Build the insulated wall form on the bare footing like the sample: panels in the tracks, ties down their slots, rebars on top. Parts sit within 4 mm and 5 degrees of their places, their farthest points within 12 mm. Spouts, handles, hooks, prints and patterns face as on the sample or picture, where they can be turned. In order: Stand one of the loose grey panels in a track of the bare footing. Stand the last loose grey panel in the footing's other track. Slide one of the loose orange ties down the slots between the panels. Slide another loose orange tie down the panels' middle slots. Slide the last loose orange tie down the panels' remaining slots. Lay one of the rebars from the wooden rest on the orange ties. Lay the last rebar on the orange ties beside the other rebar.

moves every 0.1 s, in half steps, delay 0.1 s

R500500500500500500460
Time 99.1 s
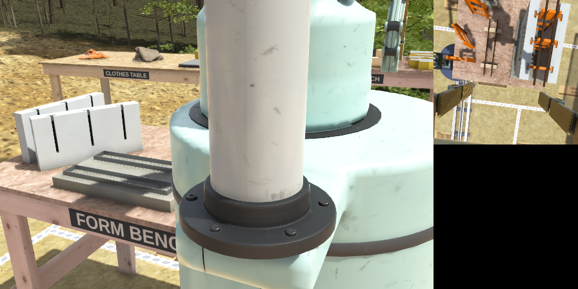C520 R602536493500600500543500590176e569351439

R494500501500502500460
R486500504500504500460
R463500513498510502460
R435500523497518505460
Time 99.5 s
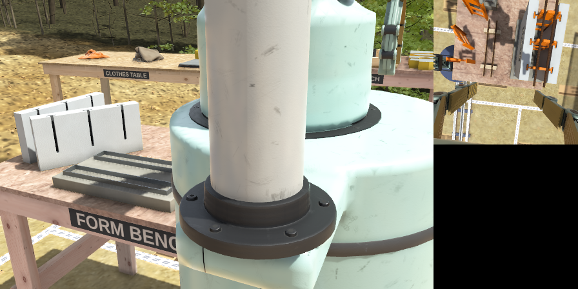C520 R600536493500600500545500589150e568351439

R411500530497526505460
R396500535497532505460
R390500537497534506460
R388500538495532509467
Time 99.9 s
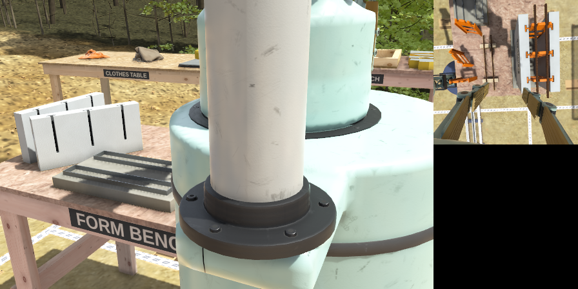C520 R581536500497600498562503578093e559351444

R390500537495532509500
R388500538495532509500
R388500538495534509500
R388500540495534509500
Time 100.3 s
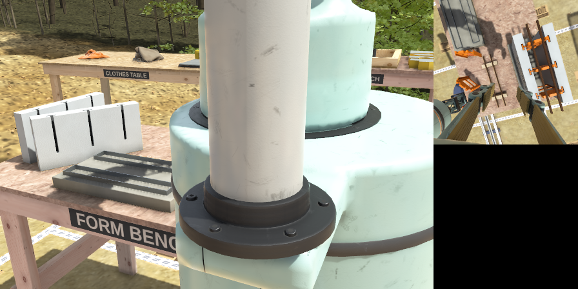C520 R558536507493600495578509562067e547352450

R388500540495534507500
R388502538495532507500
R388500538495532507500
R390500537495534509500
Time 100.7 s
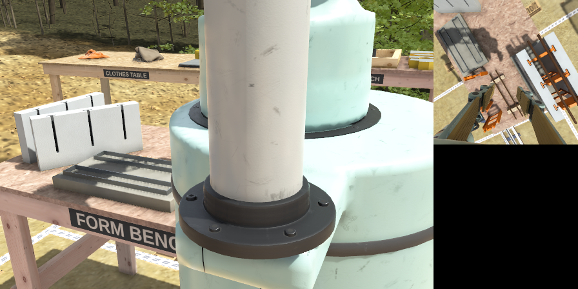C520 R535536515490599492590512541067e534354456

R388500540495534509500
R390500539493532507500
R388500540493532507500
R388500540493534507500
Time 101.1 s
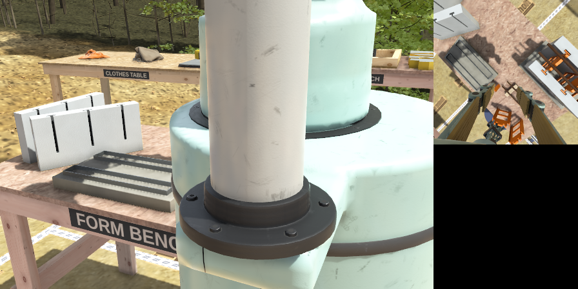C520 R513536523486598490597516518067e523357461

R388500540493534507500
R388502538493534507500
R388502540493532507500
R388498540491532507500
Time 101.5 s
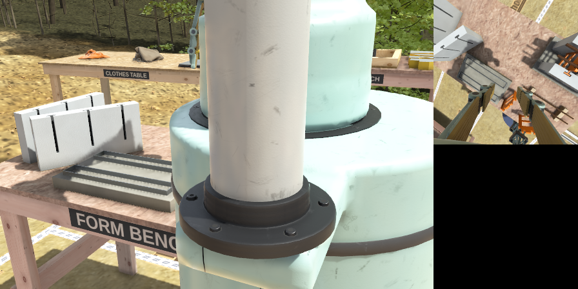C520 R490536530482598488598518493067e511361466

R388500540491534505500
R388502540491534505500
R388502538491532505500
R390506539491532505500
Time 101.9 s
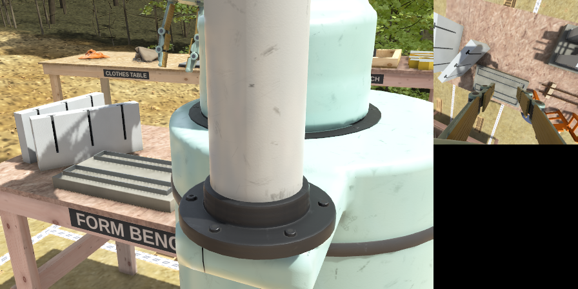C520 R467536538478596485594517469067e499367471

R390516539491532505500
R392528537491532505500
R394542539491532505500
R398548536491530505500
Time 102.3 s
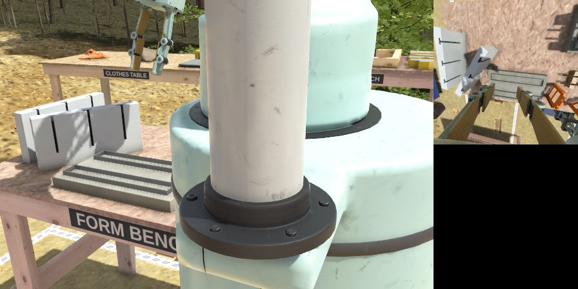C520 R445540546474595482584514448067e488376477

R400550536491530505500
R400552536492530503500
R398552536492530503500
R398552536490528503500
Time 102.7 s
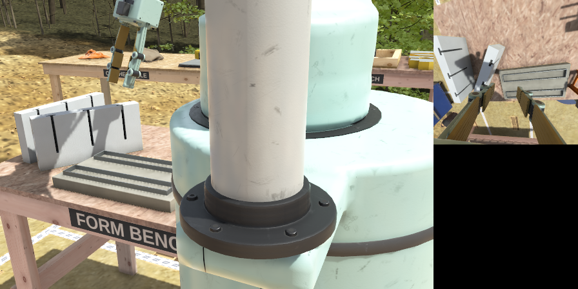C520 R424550553470593480572508431067e477390484

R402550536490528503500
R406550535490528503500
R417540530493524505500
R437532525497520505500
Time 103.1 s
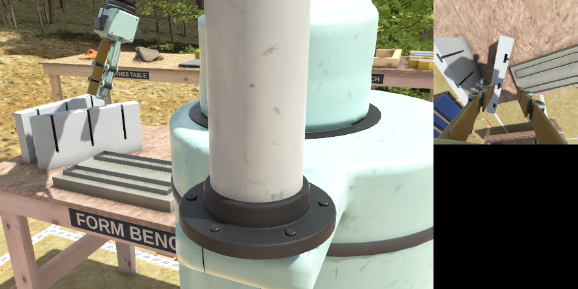C520 R404559559467592478558501418067e466407491

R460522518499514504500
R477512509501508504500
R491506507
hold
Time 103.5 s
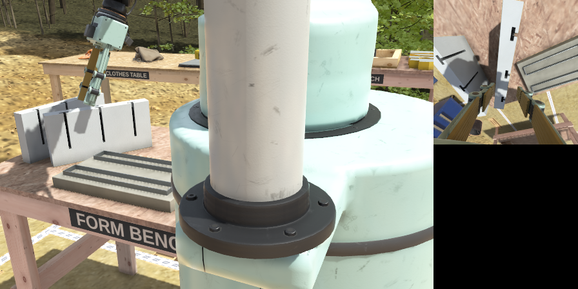C520 R396564562465591478551499414067e461415493

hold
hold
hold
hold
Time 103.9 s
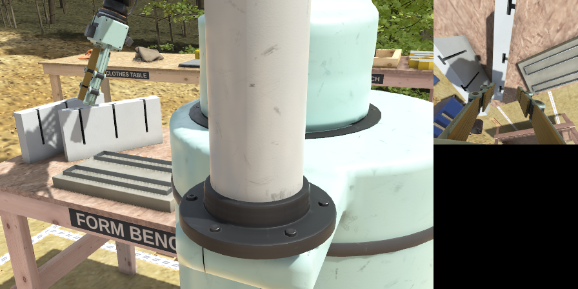C520 R396563562464591479551500414067e461415493

R500494500
R502486502
R512480513
R522482525
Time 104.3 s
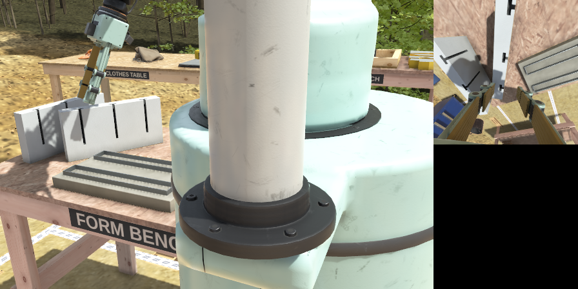C520 R397562563464591479551500414067e461414493

R538490541
R548498554
R555504559
R550506556
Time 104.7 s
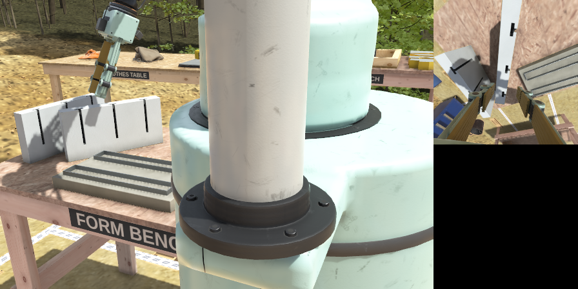C520 R405559572464591479551500414067e466417496

R540514543
R529520532
R517520518
R508512511
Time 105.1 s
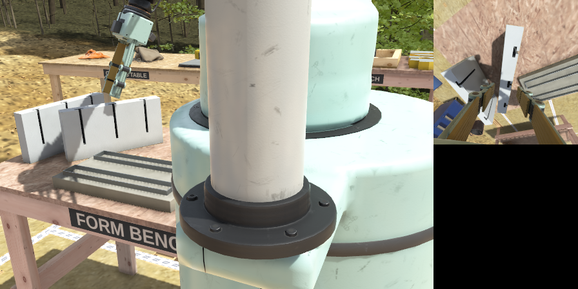C520 R413563580464590478551500414067e472425501

R503504504
hold
hold
hold
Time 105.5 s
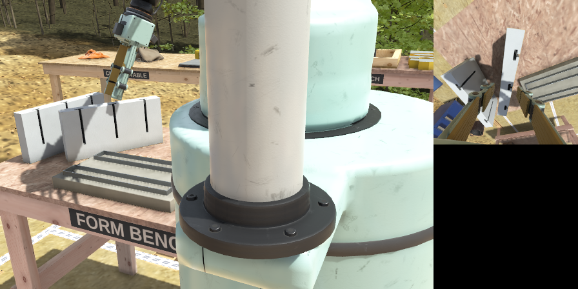C520 R413564581463591479551500414067e472427501

R500508500
R500516498
R497536496
R495550495
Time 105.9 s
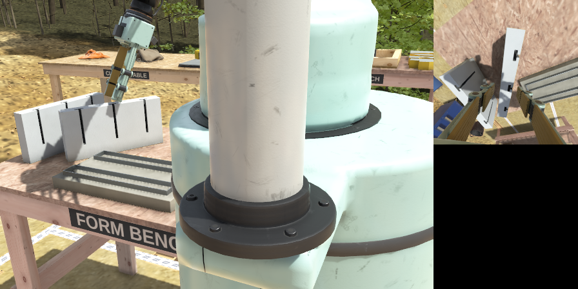C520 R413566581464591479551500414067e472427502

R495556495
R497546496500500500500
R498528498
R498516500
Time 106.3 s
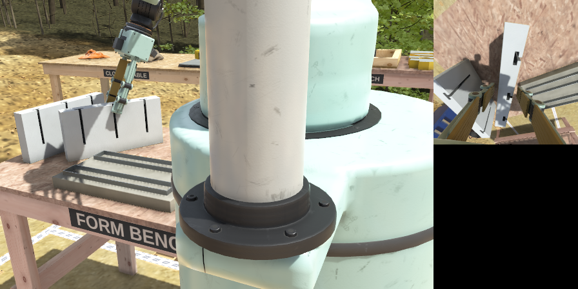C520 R412576580464591478551500414067e471434503

R500504500
hold
R500500500500500500472
hold
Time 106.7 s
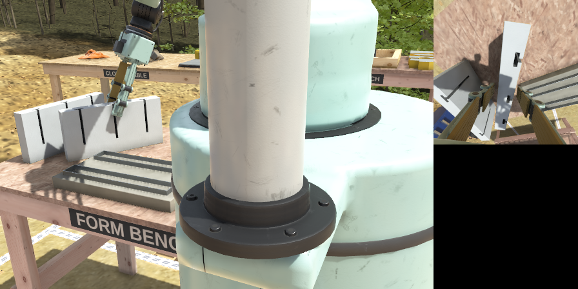C520 R412577580464591478551500414067e471435504

hold
hold
hold
hold
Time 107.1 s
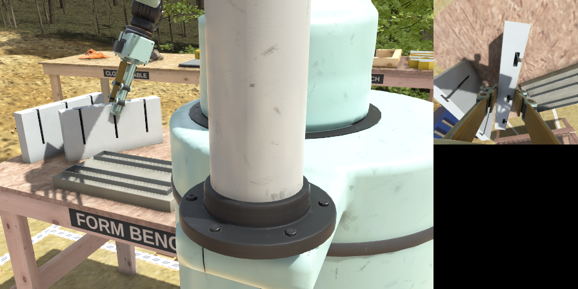C520 R412577580464591478551500414040e471435504

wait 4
R500492498
R503478495500502498500
R510452484500508500500
R520432469500516500500
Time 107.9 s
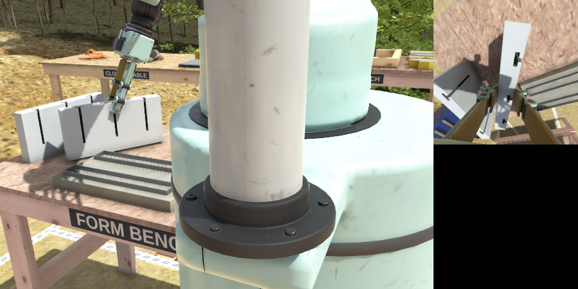C520 R412574579464591479550500413040e471433503

R532424451500524500500
R536428439500530498500
R541440428498534498500
R544454423496536499500
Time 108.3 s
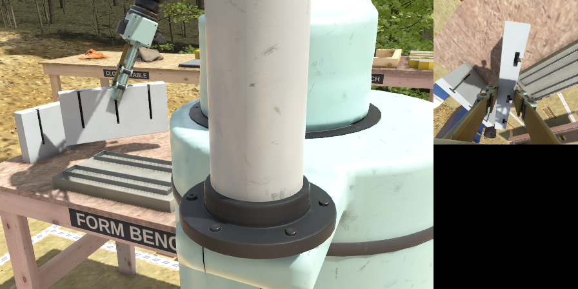C520 R419560569460591488533502405040e476409495

R547472419496536499500
R547488417496536499500
R547496417496538499500
R547500419494538499500
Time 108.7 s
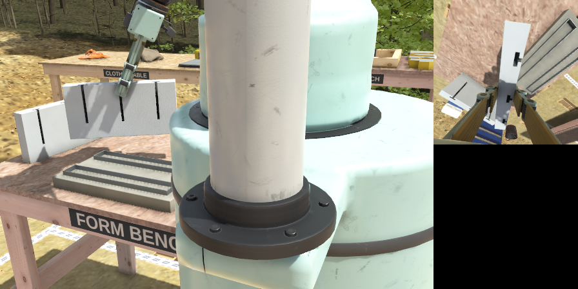C520 R428556552457590500505502400040e482387484

R547498419494538499500
R545500419494536499500
R542500424496534499500
R537504432496530499500
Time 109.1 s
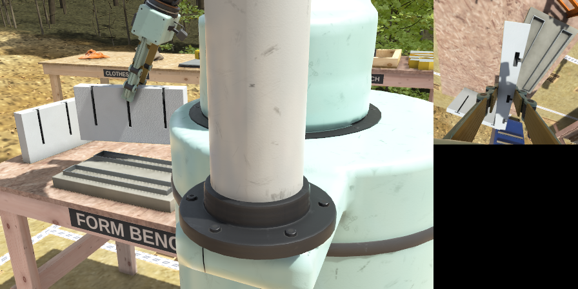C520 R439555536458590511476501403040e486375475

R530510441496524499500
R524518452496520499500
R517522465496514499500
R509518479496508499500
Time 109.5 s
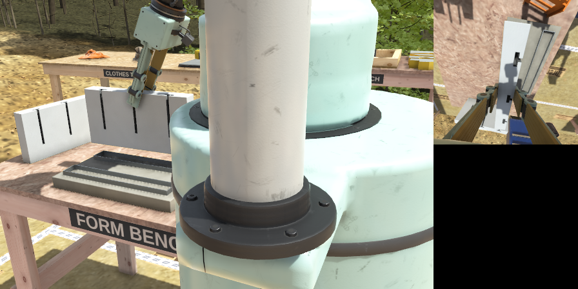C520 R445557525461590518459501409040e487370471

R505510489
R499508496
R500508500
R500506500
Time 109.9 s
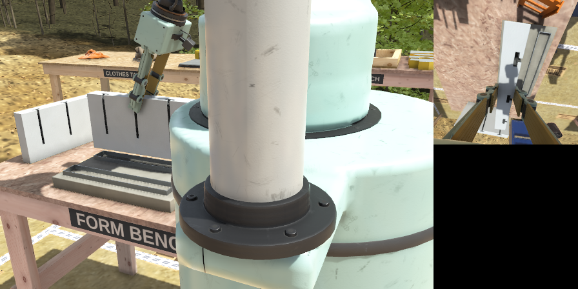C520 R446560523462591518457500410040e487371472

R500502498
hold
hold
hold
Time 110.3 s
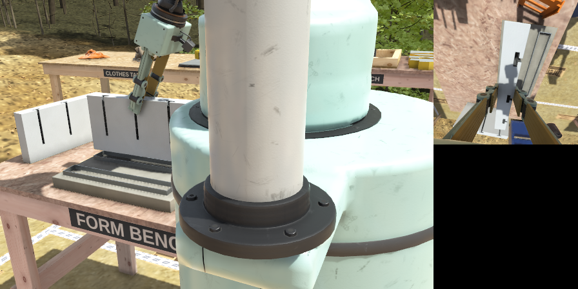C520 R446561523462591518457500410040e487372472

R500504500
R500512500
R500518500502500500500
R498520502
R500522500
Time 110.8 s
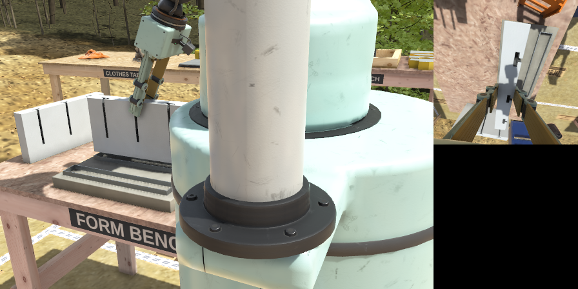C520 R446563523462591518457500410040e486373474

R500522500
R500518500
R500516500
R500516500
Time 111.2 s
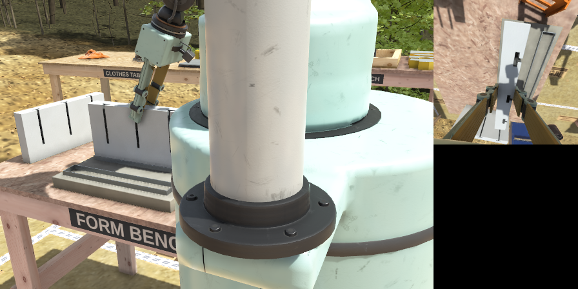C520 R446567523462591518457500410040e485377476

R500516500
R500512500
hold
hold
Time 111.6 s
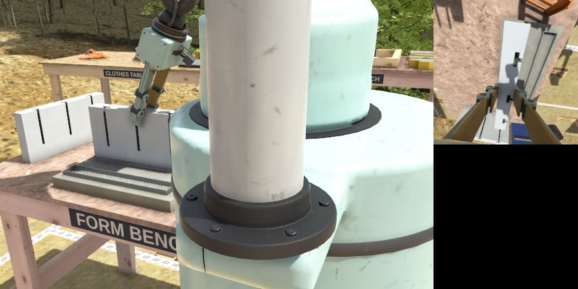C520 R446569523462590519457500410040e485378478

R498504500
R498502500500500498518
hold
hold
hold
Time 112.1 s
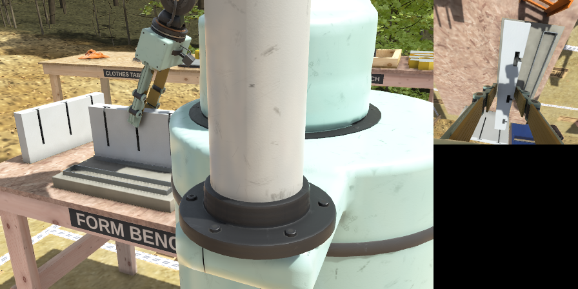C520 R445569523462591518457500410059e485378478

R502498500
R500492500
R500484500500500500509
R498466500
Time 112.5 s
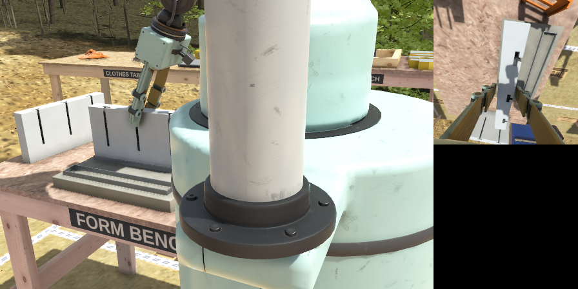C520 R445568523462591519457501410058e485378477

R496450503502498500500
R484436512504492497500
R471436522507486493500
R455440537511482490500
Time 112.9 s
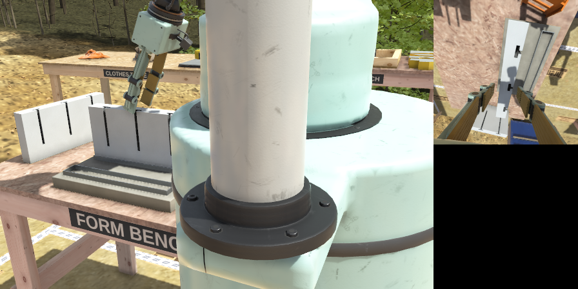C520 R443557525463591519460503408067e485371471

R445446542514478488500
R440458547516474484500
R438472547518474481500
R445484544518478481500
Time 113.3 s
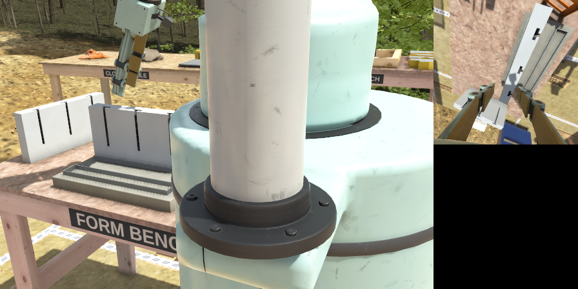C520 R432548533468592522477515404067e478365464

R455492539516484484500
R460494534516486486500
R466496529514488488500
R469496524511488490500
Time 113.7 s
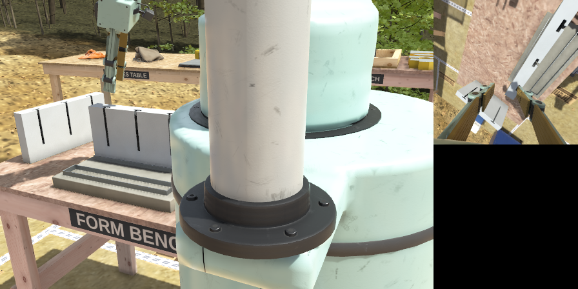C520 R423547540476593528491527404067e469366461

R473496522509490493500
R473498522509490493500
R471498522511490492500
R473498522509490493500
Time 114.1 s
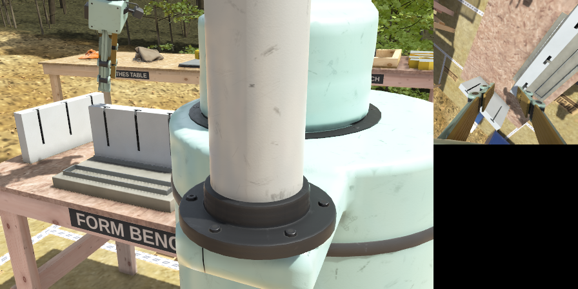C520 R418546545479592532501533406067e464368461

R472498518505490493500
R474498520505488493500
R476500519505488493500
R476500519505488493500
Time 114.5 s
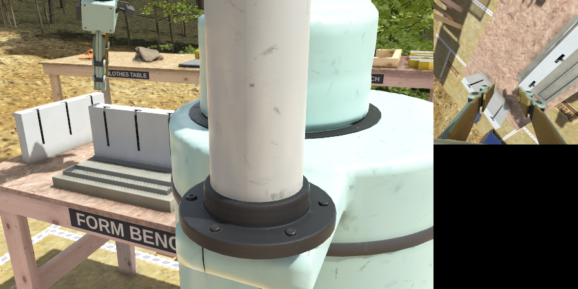C520 R412546549481592534510536407067e460370461

R470500520505488489500
R465502525504486485500
R462500529506484483500
R459500536505482479500
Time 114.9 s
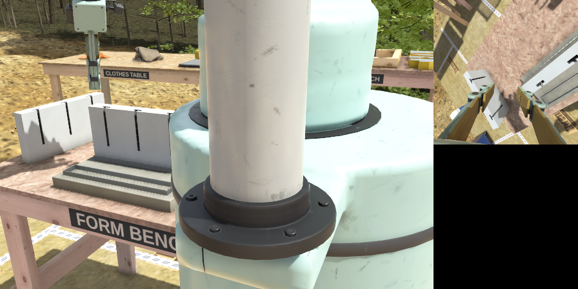C520 R406546553485593534522537410067e455374462

R449500541509480475500
R442498548510480470500
R440500549510478468500
R440500551510478468500
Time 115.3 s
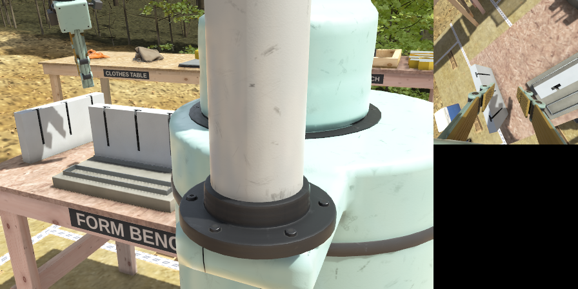C520 R396546562497593537541534416067e445381463

R438506549508476469500
R436514549504476469500
R436524549502474469500
R436540551500474472500
